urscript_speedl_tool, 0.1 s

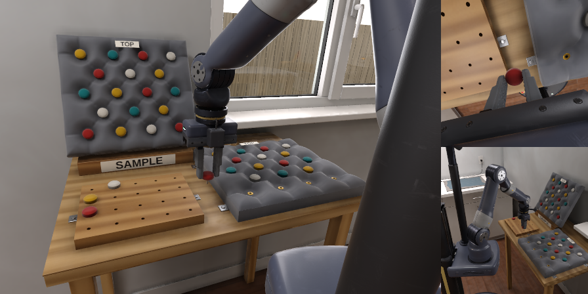R -16 283 554, -1 100 0, 93 1 37, 28. Base. Camera 359, 2 37 93, 100 -5 0

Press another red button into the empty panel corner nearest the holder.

speedl(in_tool([-0.027, 0.228, -0.003, 0.00, 0.00, 0.00]), a=5)
rq_move(206)
set_base([0.000, 0.000, 0.00])
